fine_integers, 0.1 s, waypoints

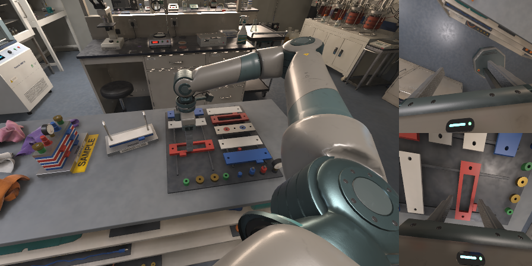R 520 -378 61, 0 -1 -100, -83 56 0, 73. L 385 377 381, -1 -1 -100, 0 -100 1, 128. Base. Head -43 42. Camera 115 -57 579, 54 -51 -68, -69 -73 0
51963,-37827,6114,14690,-27717,55,7280,38475,37740,38092,31363,13,-87,12800,0,0,0,-7559,7393

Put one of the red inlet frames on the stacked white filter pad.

51946,-37786,3862,14913,-27630,-46,7280,38488,37786,38040,31427,4,-29,12800,-1,-3,-2,-7539,7386
